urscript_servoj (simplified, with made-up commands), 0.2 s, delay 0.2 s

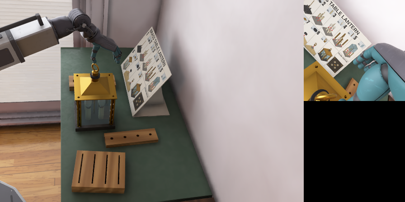R joints -8 104 110 -5 -67 8, 728 100 1136, 0 0 -100, 100 1 0, 77, tips 15 2 122, 21 94 122, 4 94 123, -12 94 120, -28 90 104. Torso joints 697. Base. Camera 387 -916 1906, 38 64 -67, 91 -39 15
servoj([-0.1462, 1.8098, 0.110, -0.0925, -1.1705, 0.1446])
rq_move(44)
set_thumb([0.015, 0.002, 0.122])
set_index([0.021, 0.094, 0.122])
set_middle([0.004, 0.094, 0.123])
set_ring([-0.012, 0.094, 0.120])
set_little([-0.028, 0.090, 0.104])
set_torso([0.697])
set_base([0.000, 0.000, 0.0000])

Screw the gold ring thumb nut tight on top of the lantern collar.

servoj([-0.1325, 1.8113, 0.099, 0.0221, -1.1642, -0.0456])
rq_move(121)
set_thumb([0.015, 0.015, 0.122])
set_index([0.021, 0.080, 0.123])
set_middle([0.004, 0.076, 0.123])
set_ring([-0.012, 0.076, 0.120])
set_little([-0.028, 0.078, 0.107])
